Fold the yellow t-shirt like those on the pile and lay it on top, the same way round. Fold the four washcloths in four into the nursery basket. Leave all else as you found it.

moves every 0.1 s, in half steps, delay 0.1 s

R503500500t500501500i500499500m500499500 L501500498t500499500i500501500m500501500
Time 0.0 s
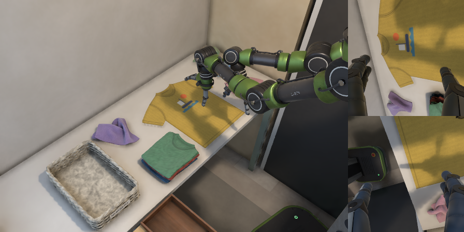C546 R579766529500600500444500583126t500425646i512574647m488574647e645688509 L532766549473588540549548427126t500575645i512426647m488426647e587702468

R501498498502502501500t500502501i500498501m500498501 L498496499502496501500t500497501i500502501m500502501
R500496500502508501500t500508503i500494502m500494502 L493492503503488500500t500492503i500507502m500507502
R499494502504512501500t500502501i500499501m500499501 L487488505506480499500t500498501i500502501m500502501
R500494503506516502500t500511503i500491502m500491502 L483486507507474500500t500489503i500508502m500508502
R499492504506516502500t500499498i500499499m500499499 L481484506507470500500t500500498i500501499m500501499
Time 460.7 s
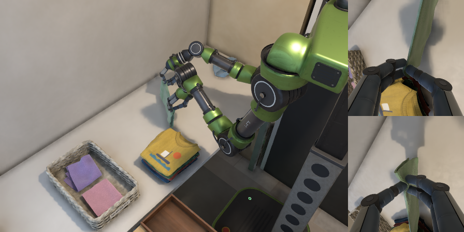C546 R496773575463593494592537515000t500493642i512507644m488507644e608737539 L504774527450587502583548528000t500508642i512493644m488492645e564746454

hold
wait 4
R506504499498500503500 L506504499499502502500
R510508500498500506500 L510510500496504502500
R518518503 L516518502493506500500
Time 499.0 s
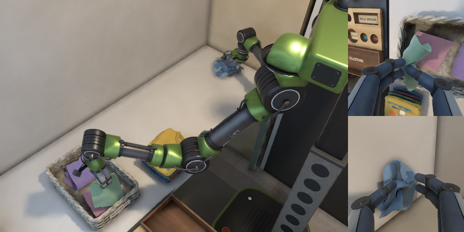C546 R581784630453577544445436553033t500474646i512524647m488524647e637747540 L440764418520596481430527566000t500507641i512491645m488491645e523731425

L531468470
L535478468
L541488463
L546498459497500498500
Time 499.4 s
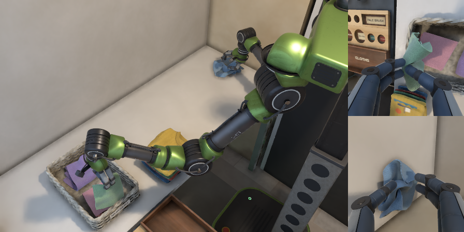C546 R581784630453577544445436553033t500474646i512524647m488524647e637747540 L444759414519596481430527566000t500507641i512491645m488491645e525732423

L549502454496500495500
L552504451496500495500
L552506451495500494500
L548508456495500494500
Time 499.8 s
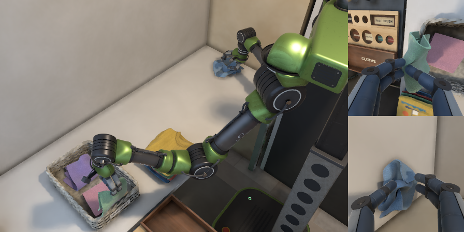C546 R581784630453577544445436553033t500474646i512524647m488524647e637747540 L451759407521596480431529566000t500507641i512491645m488491645e529735421

L542510461493500493500
L533518470493500493500
L527530475493500493500
L521546481493500493500
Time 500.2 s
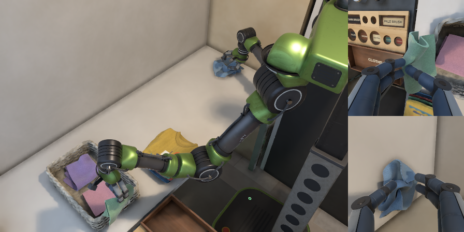C546 R581783630453577544445436553033t500474646i512524647m488524647e637747540 L457761401524594477432534565000t500507641i512491645m488491645e533737420

L519558484491500491500
L515560489491500491500
L510556492491500491500
L504544498493500493500
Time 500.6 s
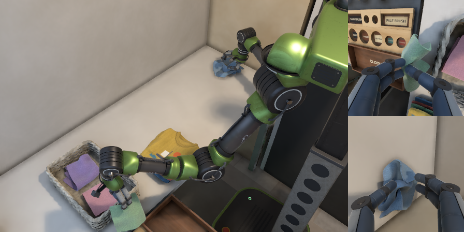C546 R581784630453577544445436553033t500474646i512524647m488524647e637747540 L460769399529592473433539563000t500507641i512491645m488491645e535739420

L497534505493500493500
L485524514495500494500
L477518523495500494500i500521489
L469514530493500495500
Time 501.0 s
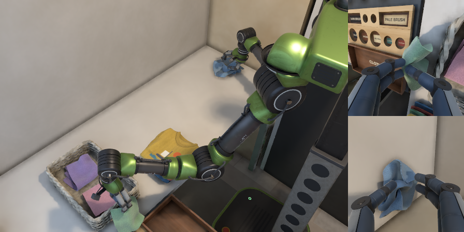C546 R581783630453577544445436553033t500474646i512524647m488524647e637747540 L459775399533590470435544562000t500507641i512491645m488491645e535739421

L466512535493500495500
L465510536493500495500
L465510536495500497500
L463510535495500497500
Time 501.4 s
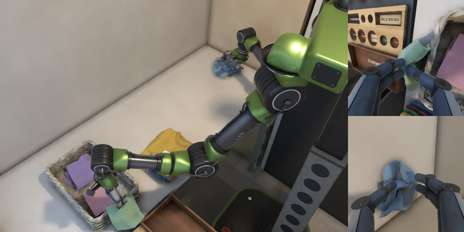C546 R581784630453577544445436553033t500474646i512524647m488524647e637747540 L454776404535588467436548560000t500507641i512491645m488491645e530736423

L467512533
L467512533497500498500
L468512531
L468510531497500498500
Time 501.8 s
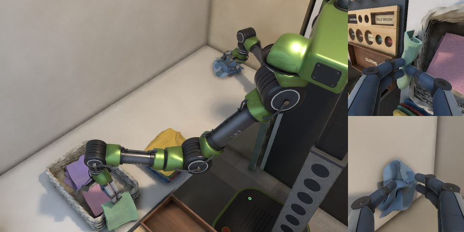C546 R581784630453577544445436553033t500474646i512524647m488524647e637747540 L448778410537586465437551559000t500507641i512491645m488491645e525733425

L468510531
L468510531
L469510530
L472510529
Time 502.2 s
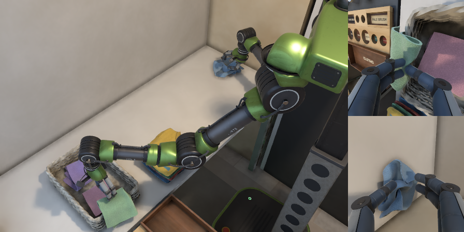C546 R581784630453577544445436553033t500474646i512524647m488524647e637747540 L443780414538585464438552558000t500507641i512491645m488491645e520729427

L473510528
L474510526
L474510526500500500500
L476510524
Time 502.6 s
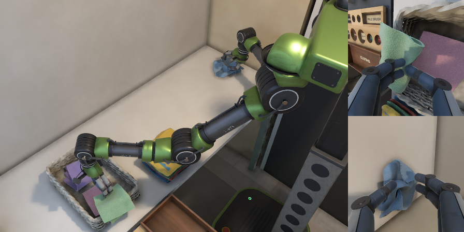C546 R581783630453577544445436553033t500474646i512524647m488524647e638747540 L439781419538585464438552558000t500507641i512491645m488491645e515725429

L476510524
L477510523
L478508521
L481508521502500501500
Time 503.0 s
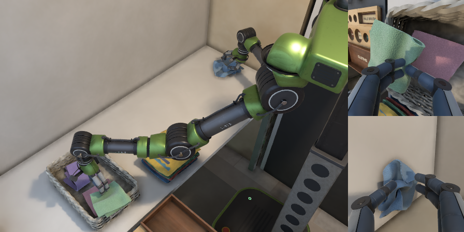C546 R581784630453577544445436553033t500474646i512524647m488524647e638747540 L435783422538585464438553558000t500507641i512491645m488491645e511720431

L481508521
L479510522503500502500
L478508521504500505500
L481510521505500506500
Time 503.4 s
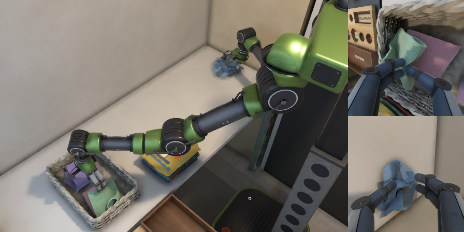C546 R581784630453577544445436553033t500474646i512524647m488524647e638747540 L431785426538585465438552559000t500507641i512491645m488491645e507716432

L483508517505500506500
L486506512
L490504510504500505500
L494502505
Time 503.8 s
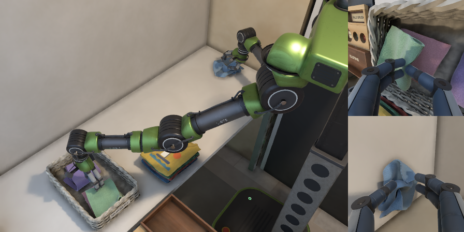C546 R581784630453577544445436553033t500474646i512524647m488524647e638747540 L429786428536587467437549560000t500507641i512491645m488491645e505713433

hold
hold
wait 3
L499502502
L498506503
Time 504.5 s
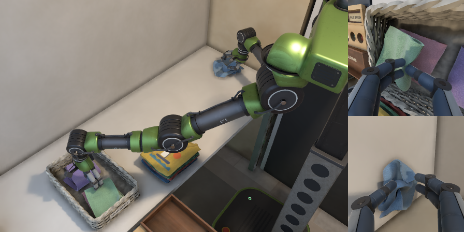C546 R581784630453577544445436553033t500474646i512524647m488524647e638747540 L428786429534588467436547560000t500507641i512491645m488491645e505712433

L495510507502500501500
L494516508503500502500
L494518508505500503500
L493518507
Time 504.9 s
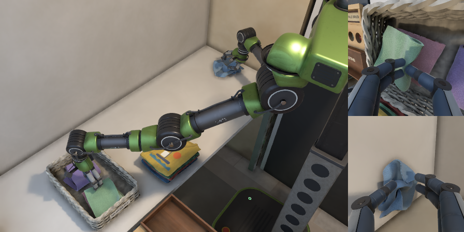C546 R581784630453577544445436553033t500474646i512524647m488524647e638747540 L427788430534588468436547560000t500507641i512491645m488491645e503711433

L493518507504500505500
L493518507504500505500
L495518507505500506500
L495518507505500506500
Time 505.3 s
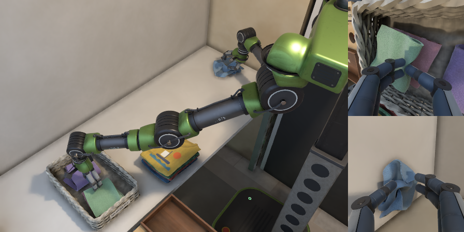C546 R581783630453577544445436553033t500474646i512524647m488524647e638747540 L426791431533589470435545561000t500507641i512491645m488491645e502708434

L497518505505500506500
L497516505504500505500
L498512503
L498508503502500504500t500479488i500519490m500519490
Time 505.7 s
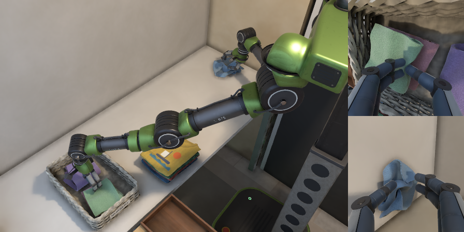C546 R581783630453577544445436553033t500474646i512524647m488524647e638747540 L425793432530591472434541562000t500507641i512491645m488491645e501708433

L499504502502500504500t500482490i500518492m500517492
L499502502t500484492i500515493m500515493
L500498500503500502500t500489495i500511495m500511495
L499496502503500502500t500491496i500510496m500509496
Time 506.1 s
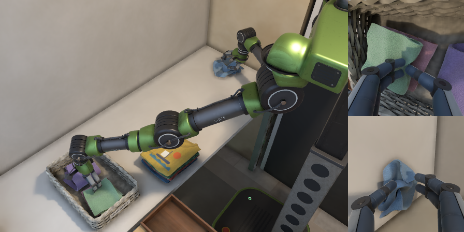C546 R581784630453577544445436553033t500474646i512524647m488524647e638747540 L424795432529592473433539563000t500507642i512490645m488491645e502708433

L499496502503500502500t500494498i500507497m500506497
L500496503502500504500t500503502i500499500m500498500
L500496503502500504500t500509503i500494501m500494501
L502496501503500502500t500511503i500493501m500492502
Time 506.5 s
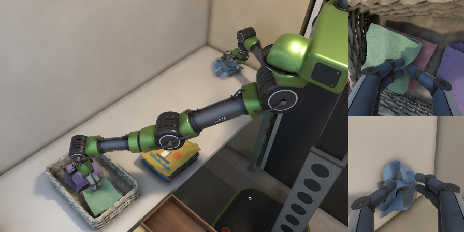C546 R581784630453577544445436553033t500474646i512524647m488524647e638747540 L424794433527593474432538563001t500508643i512490646m488490645e502709433

L500494503503500502500t500511502i500492501m500492501
L500494500503500502500t500506501i500495500
L499496502503500502500t500504500i500496500m500496500
L500496500502500504500t500503500i500496500m500496500
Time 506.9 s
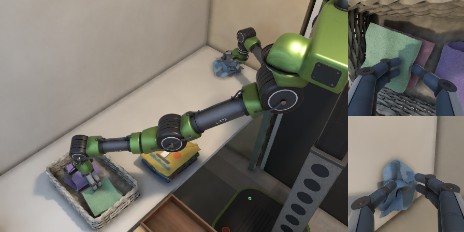C546 R581783630453577544445436553033t500474646i512524647m488524647e638747540 L423793433526593476432536564021t500520646i512482647m488482647e504711433

L500496503502500504500t500503500i500496500m500496500
L500496503502500504500t500503500i500496500m500496500
L499494502503500502500t500504500i500496500m500496500
L499494502503500502500t500503500
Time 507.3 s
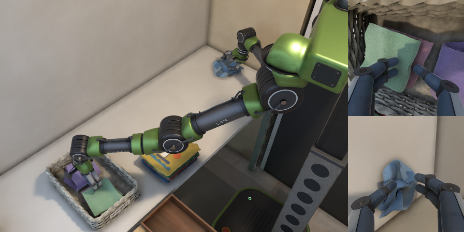C546 R581784630453577544445436553033t500474646i512524647m488524647e638747540 L423793434524594477431534564029t500523646i512478647m488477647e505713433

hold
hold
L501492498503500502500
L502484497504500505500
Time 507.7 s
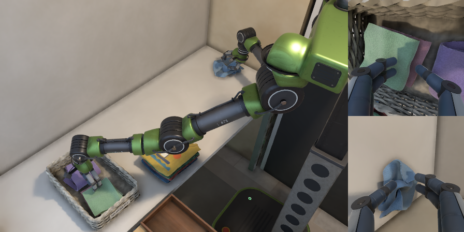C546 R581784630453577544445436553033t500474646i512524647m488524647e638747540 L422792434523595478431532565034t500526646i512475647m488475647e506714432

L499472494507500507500
L500460493509500511500t500501500i500499500m500499500
L497450490512500514500
L497446490512500514500
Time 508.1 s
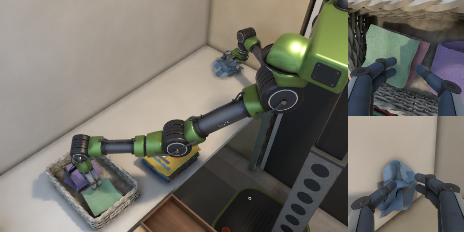C546 R581784630453577544445436553033t500474646i512524647m488524647e638747540 L422789433520596481430528566035t500526646i512475647m488475647e508717431

L496444485514500512500
L495444479514500512500
L495442472514500512500
L494438464512500514500
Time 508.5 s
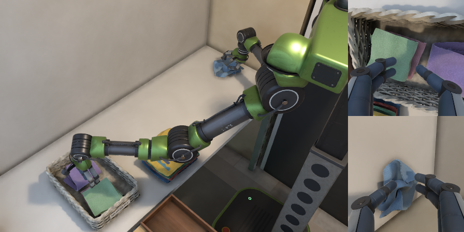C546 R581784630453577544445436553033t500474646i512524647m488524647e638747540 L421781432513598487428518567036t500527646i512474647m488474647e513722429

L496440461512500514500
L496444461511500512500
L497454466510500510500
L498464474
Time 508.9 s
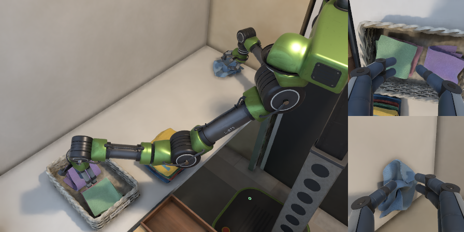C546 R581783630453577544445436553033t500474646i512524647m488524647e638747540 L420772427506600494427509568036t500527646i512474647m488474647e515724425

L500478483
hold
L501496496502500501500
hold
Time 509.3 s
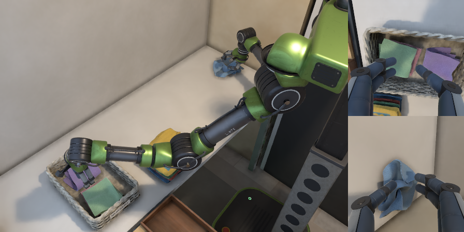C546 R581783630453577544445436553033t500474646i512524647m488524647e637747540 L419768424504600497427505568036t500527646i512474647m488474647e515724423

hold
hold
R503498500 L493498493491512506500
R503496500502500501500 L485494487483522510500t500501500
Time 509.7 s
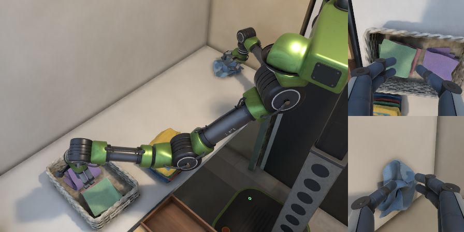C546 R581783630453577544445436553033t500474646i512524647m488524647e637747540 L419767423503600497427504568036t500527646i512474647m488474647e515724423

R503492500 L474490482474534516500
R501488498503500502500 L469488478469540517500
R501482498503500502500 L462486478465546519500
R501478498505500503500 L457482477462550520500i500499500m500499500
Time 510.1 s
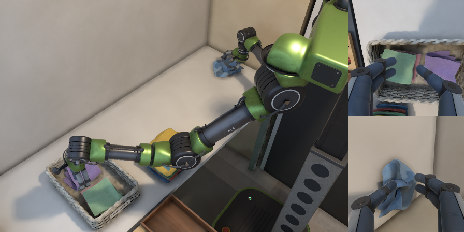C546 R581783630453576545445435553033t500474646i512524647m488524647e638747540 L416766421496599487437508577037t500528646i512474647m488474647e514723423

R503474500504500505500 L452476481459554523500
R503472500505500506500 L448472483457556523500
R503468500505500506500 L445466488457560523500
R503464500507500507500 L441464493452564523500
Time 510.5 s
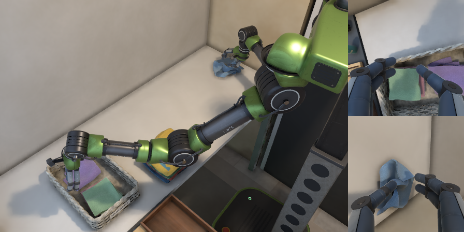C546 R581779630451574546446433551033t500474646i512524647m488524647e638747539 L408763417479593470458520589038t500528646i512473647m488473647e512721425

R503462500507500507500 L438460501451568522500
R503460500507500507500 L437456507449572520500
R503456500507500507500 L435452516448576522500
R503454500509500509500 L437450524446578521500
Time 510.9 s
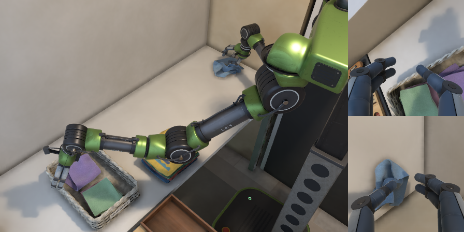C546 R581773630449571549449429549033t500474646i512524647m488524647e639747538 L398757416457580459487540591038t500528646i512473647m488473647e510719427

R501452498509500509500 L439448535445580520500
R502454497509500509500 L441448542444582517500
R501454498509500509500 L444448551442584516500
R503452500509500509500 L447452561442586513500t500501500i500499500m500499500
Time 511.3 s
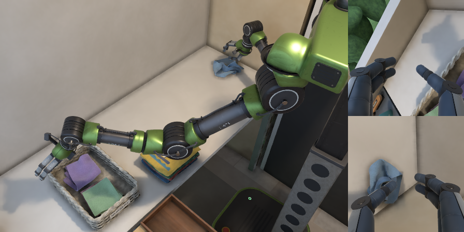C546 R581766630446566552452425546033t500474646i512524647m488524647e639748538 L388749420432563461517564575038t500528646i512473647m488473647e508716430

R503452500509500509500 L454456568440588512500
R503452500509500509500 L462458576440590512500
R504454498509500509500 L471466583440592509500
R504456498509500509500 L479470585439592506500
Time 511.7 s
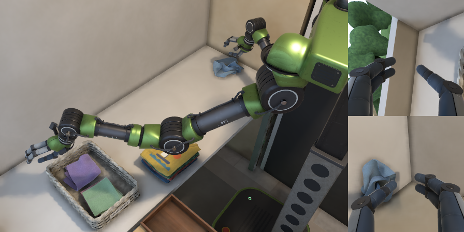C546 R581759630443562555455421542033t500474646i512524647m488524647e640748537 L379742430415548480538584539039t500529646i512472647m488472647e505713432

R504458498509500509500 L485478587438592505500
R503462500507500507500 L494484589439592503500
R501464498507500507500 L505492587438592501500
R501466498505500506500 L513498582438590498500
